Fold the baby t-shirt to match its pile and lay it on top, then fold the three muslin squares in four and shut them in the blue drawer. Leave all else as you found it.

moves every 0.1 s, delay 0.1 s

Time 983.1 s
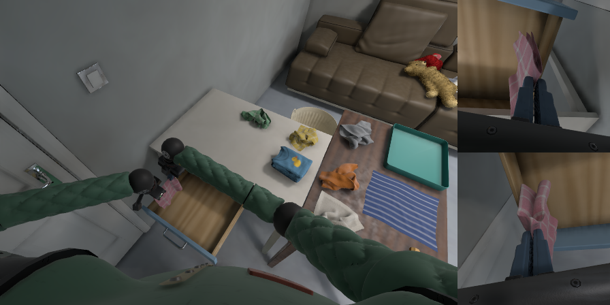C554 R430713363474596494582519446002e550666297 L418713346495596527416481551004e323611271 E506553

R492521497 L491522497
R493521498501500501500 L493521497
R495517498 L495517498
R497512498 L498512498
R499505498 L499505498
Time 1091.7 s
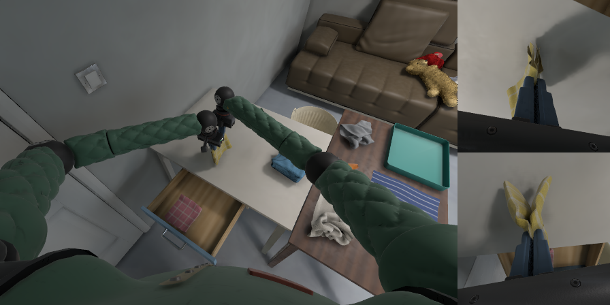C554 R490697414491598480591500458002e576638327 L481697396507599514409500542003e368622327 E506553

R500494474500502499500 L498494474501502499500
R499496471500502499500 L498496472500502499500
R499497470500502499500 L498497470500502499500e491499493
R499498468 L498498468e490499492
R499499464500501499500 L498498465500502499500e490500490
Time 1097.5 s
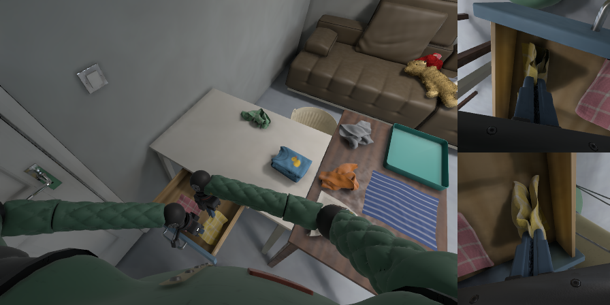C554 R479734328518593467581467452002e586665296 L468734311538593498422533554003e339628288 E506553

R487507508498500497500e475491521 L487508508498500496500
R487509509498500496500 L487509508498500496500
R487510507498500496500 L487510507498500496500
R488512507498499497500 L487512507498501497500
R488513507498499497500 L488513507498501497500
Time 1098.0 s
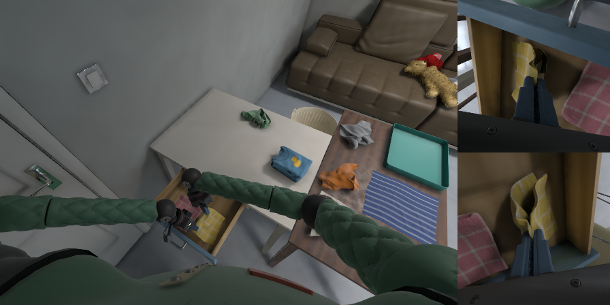C554 R472740333525589463579459454002e571661304 L460741316545589494425541553003e336622289 E506553

R490513506498500497500 L490514505498500497500
R491514506499500497500 L491514505498500497500
R492514505499500498500 L492513505498501498500
R492513504499499498500 L492513505499501498500
R493512504499499498500 L493512503499500498500
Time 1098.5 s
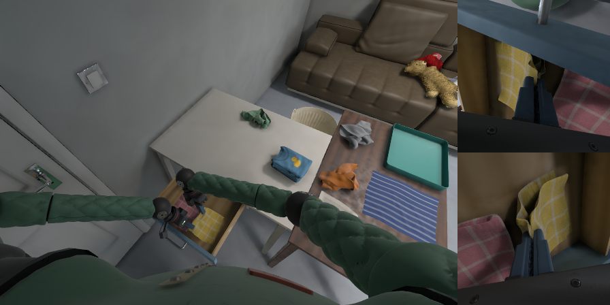C554 R467748336529587460577453456002e559661306 L455749319549586490428547552003e337622291 E506553

R493511504499500498500 L494511503499500498500
R496508503499500498500 L495509502499500498500
R497505501 L497506501499500499500
R499502500 L499502500
hold
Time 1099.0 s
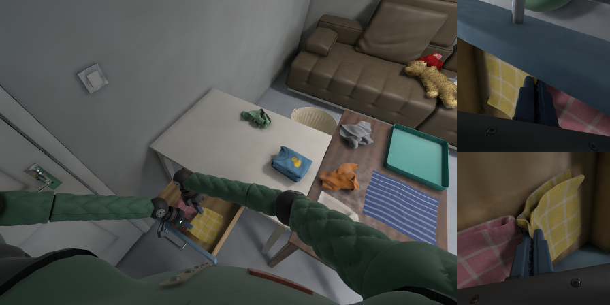C554 R464753338532585458576451457002e552660306 L453753320552585489430550551003e338622292 E506553

hold
hold
hold
R501498499500500500510 L501498499500500500506
R501498499500500500513 L501497499500500500512
R500498500
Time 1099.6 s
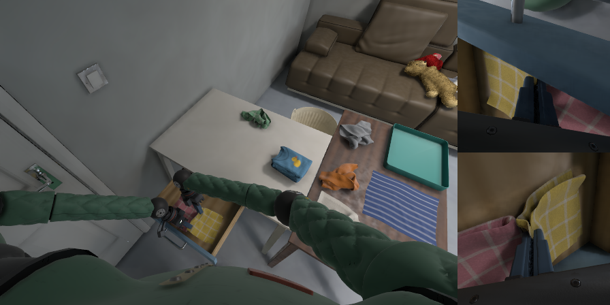C554 R464753338532585458576451457002e552660306 L453753321552585489430550551003e338622292 E506553

R499497500500500500515 L500497499
R498497501 L498497501
R496497502 L495497502
R492497504 L492498504
R490497506 L490498505500500500503
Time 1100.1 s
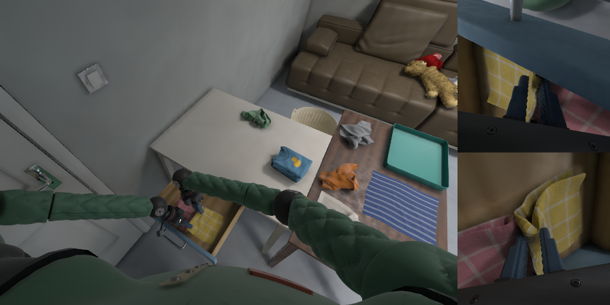C554 R463752339532585458576451457017e549659307 L451752322552585489430550551015e337621292 E506553

R489497507501500501500 L489497507501500501500
R488497507 L488497507501500502500
R489497507501500502500 L489497506501500502500
R492496505502501502500 L492496504501500502500
R495492503503501503500 L495492502502500503500
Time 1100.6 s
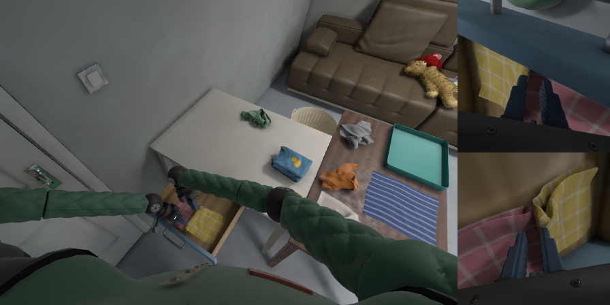C554 R457752343530586459577452457017e544657309 L445752325550586490429548551018e335618291 E506553

R497487501503500504503 L498487501503499505500e497493503
R499481501503500506500 L499481500504499506503
R500476500504501507508 L500476500504499507507
R501474500505500508500 L500474499504499508500
R503474500505499509505 L500474498505499508508
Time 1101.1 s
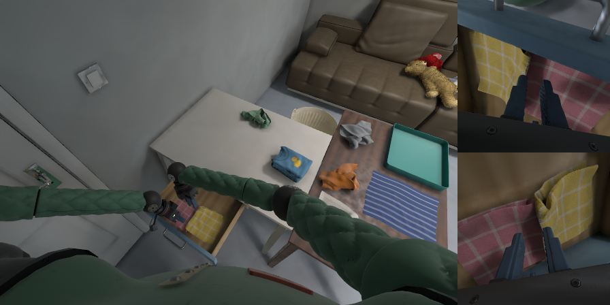C554 R455744344523590464580461453025e552657309 L444744326543590495424539553021e332614290 E506553

R507472501505498510500e528501499 L501472498506499509500
R511470501505497511500 L504470497507499510500
R518468501506495513500 L506468495507499511500
R522469502507493513500 L506469493507499511500
R524475502505491512500 L505474494506499509500
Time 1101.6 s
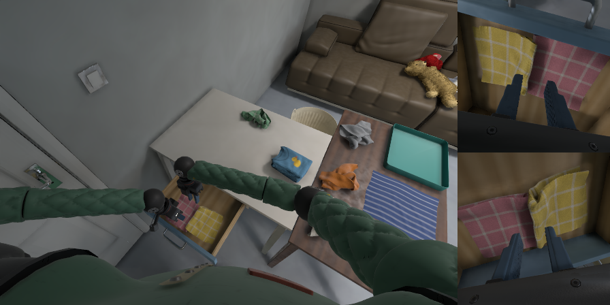C554 R459729345506597474587483455030e572658309 L445730325526596506418519554029e329611287 E506553

R523482503504490509500 L503482494504499507500
R515490502502494505500 L501491496
L501496498501500501500
L500499499
hold
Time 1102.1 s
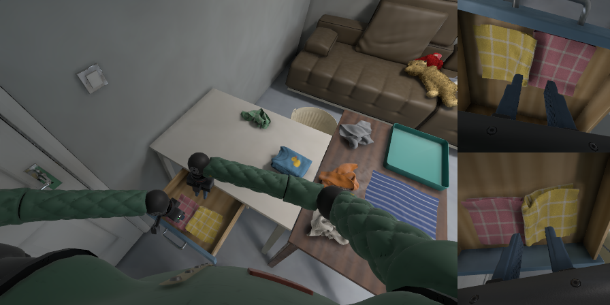C554 R467722346495598481594498465030e586656309 L445722324516598513416507554029e328612287 E506553

R502498499500499500500
R507495499501498501500 L504497500500499500500
R512492499501497501500 L508495503501497499500
R520486500502494502500 L512492507503495497500e503502505
R527481500503491504500 L515489510504493496500
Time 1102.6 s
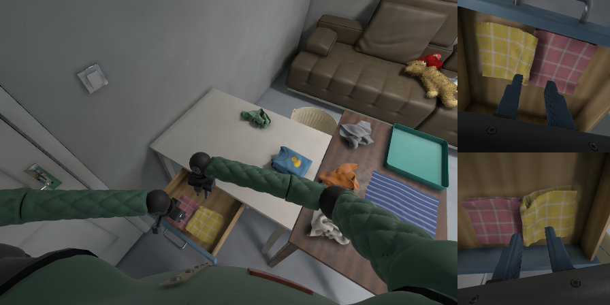C554 R471720346495598481595499468030e592654309 L447721325517597514415508552029e329613287 E506553

R533477500504490505500 L519487513504491495500
R537474499505488505500 L522486515504490494500
R538471500505487505500 L523487517504490493500
R537471501505487505500 L522487519505489493500
R534473502505488504500 L520488521504490493500
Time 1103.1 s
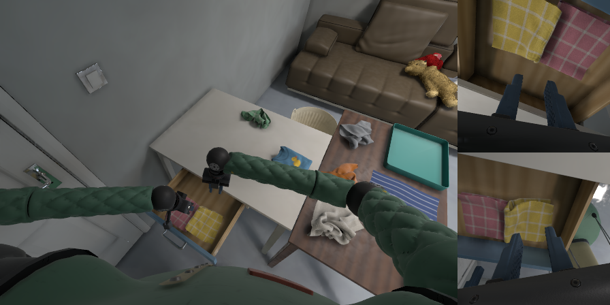C554 R486708347490599488599508487030e609647308 L456715332523594523409513539029e331616288 E506553

R530475503505489504500 L520490522503491494500
R525476504505490504500 L518492524502491494500
R521478504505491504500 L516494526502491494500e512509511
R520478504505491504500 L515495529501492494500
R520477504505490504500 L516494533501492494500
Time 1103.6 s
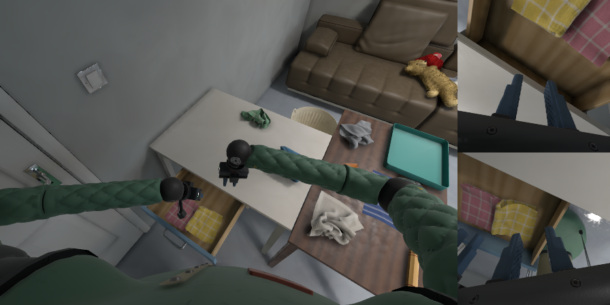C554 R500695349484599495598516507030e627638306 L465711345529590532405522524029e336622290 E506553

R520477505506490504500 L518494536501492493500
R520476505506490504500 L518494538500492493500
R520475505507490504500 L517494541500491492500e518510518
R520475506507490504503 L518494544500491492500
R519475506507490504500 L518494545499492492500
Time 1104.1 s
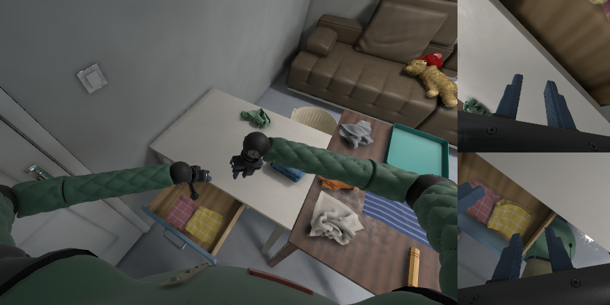C554 R512682352477597503593521529030e642627302 L475709367536585538407536507029e345628298 E506553

R519475506507490504500 L518494546498492491503
R519475506508491504500 L517494547498492491500e523508521
R518475505508491504500 L517495548498492491500e525508523
R518475505508491504500 L517494550499492491500e527507523
R517476506508491503500 L517496549498492491500e529508523
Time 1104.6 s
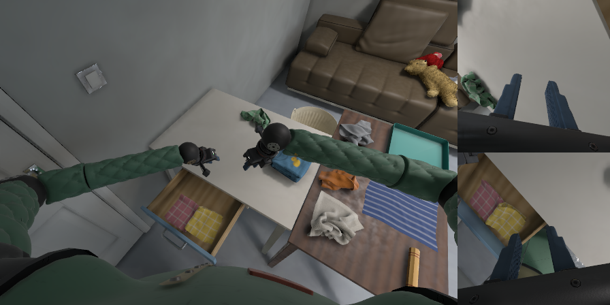C554 R521669355469594512585522548033e654617296 L484707392543581540414550493032e356633308 E506553

R517476506508491503503 L517495550498493491500e530507525
R516477505508491503500 L516496548497493492500e530506525
R516477506508492503500 L515495549497493492500e532505525
R514478505508492503500 L514495546497494492500e531503524
R513480505508493502500 L514495544498494492500e532502524
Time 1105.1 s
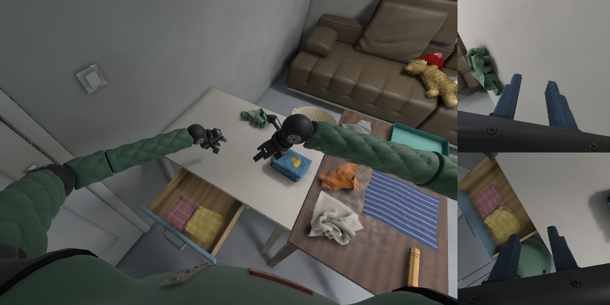C554 R529658359461590520575518564036e663608290 L492705419550576542424562479032e370635319 E506553

R512480505507493502500 L513495543497494492500
R510481504507494502500 L512496541497495493500
R510482504507494502503 L511496539497495493503
R509484503506495502500 L510496535498496494500
R509485503505495501500 L508496532498496494500
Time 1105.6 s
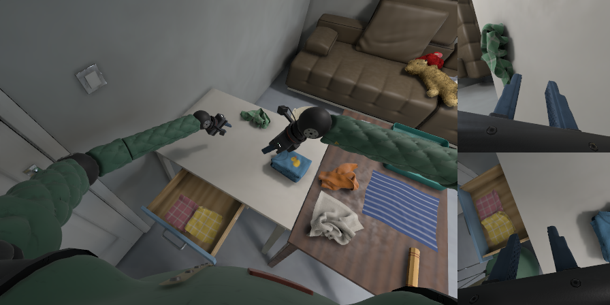C554 R535648362455585527566511574036e670601284 L499704442556571543436570468035e384635329 E506553

R507487502505496501500 L507497527498497495500e529498518
R506488502505497501500 L507497524498497496500e528497517
R504490502504497501500 L505497521499497497500
R502491501503497501500 L504498515499498497500
R501494500 L501497510499499498500
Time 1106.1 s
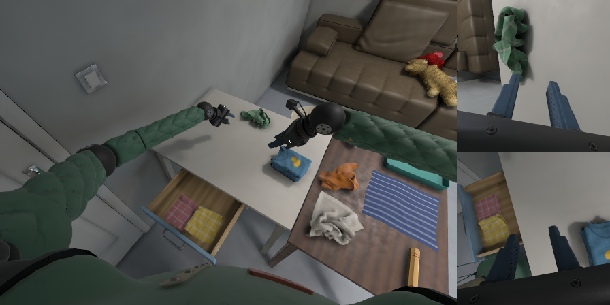C554 R539643363452583530561507579039e672598281 L503703454559568543443573463035e392634334 E506553

R500496500501499500500 L501497506
L500498503500499499500
R499498499
hold
hold
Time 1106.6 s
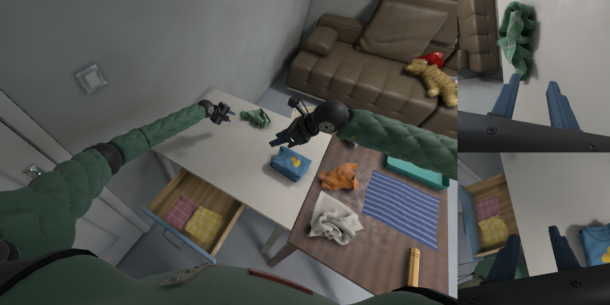C554 R540642364451582530559506580039e673597280 L503703458560567543446574461035e396635336 E506553

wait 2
R498499499 L498498498
R497499499 L497498498
hold
R498499498
hold
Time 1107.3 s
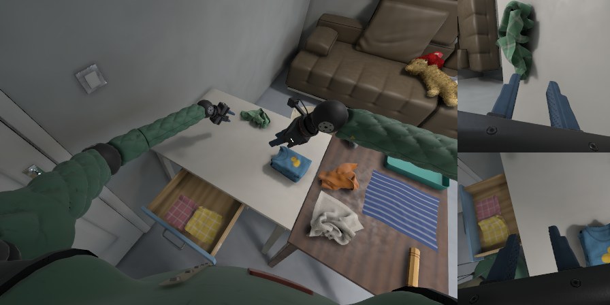C554 R539642364451582530559506580039e673598280 L503703458560567543446574461035e395635335 E506553

hold
R498499499
R498500499 L499497499
R499503499e498502505 Le508502505
R499505499e498505505 Le506504505
R499507499e498510505 Le505506505
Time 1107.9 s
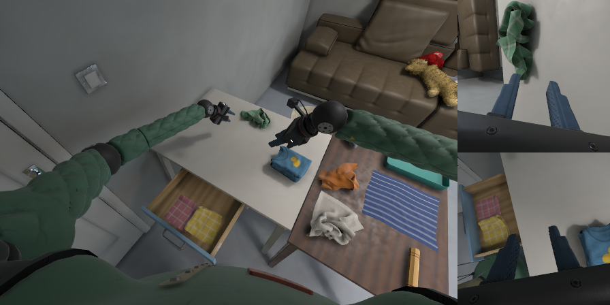C554 R539642364451582531560506580039e673597280 L503702458560567543445574461035e394634336 E506553

R498508499e497513504 Le505508505
R499511499e497515504 Le505509505
R499513499e498516504 Le504510505
R499514499e498517504 Le503511506
R498516498e498520504 Le503513506
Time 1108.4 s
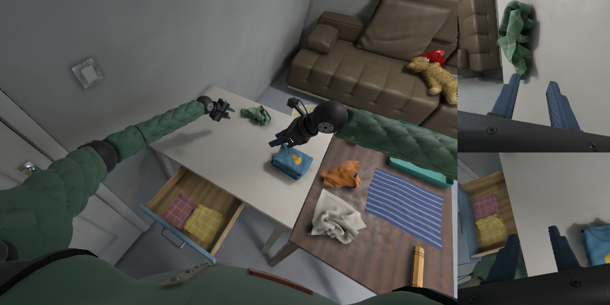C554 R539642364451582530560506580039e673598280 L503696458560567543445574461035e392632337 E506553

R498518498e497522504 L499497499e502514506
R499519499e497522504 Le502514506
R499519499e498522504 Le502514506
R499520499e497524503 Le502515506
R499521499e497524503 Le502515506
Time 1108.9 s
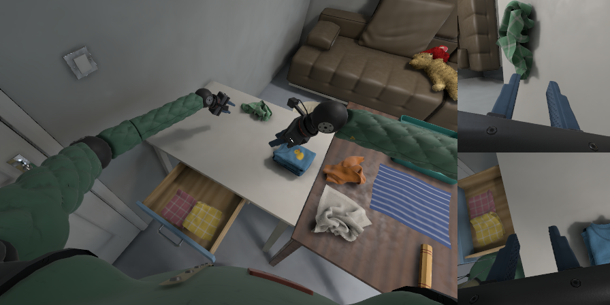C554 R539642364451582530560506580039e673597281 L503686458560567543445574461035e389628338 E506553

R499521499e497523504 Le503514506
R499521499e497523504 Le503514506
R499522499e497524503 Le503515506
R499522499e497524503 Le503515506
R499519499e497522504 Le503514506
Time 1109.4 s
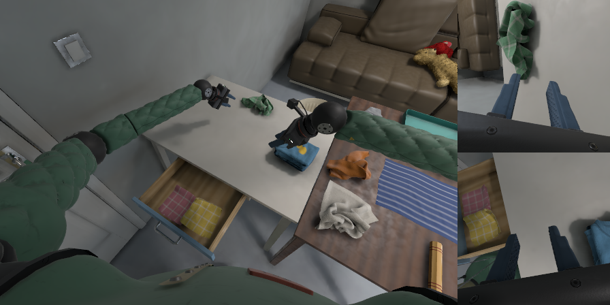C554 R539643364451582530560506580039e673599280 L503674458560567543445574461035e385625340 E506553

R498518499e497522504 Le503514506
R499519499e497522504 Le503514506
R499518499e498522504 Le503514506
R499517499e498522504 Le503514506
R499514499e498520504 L499499499e503514506
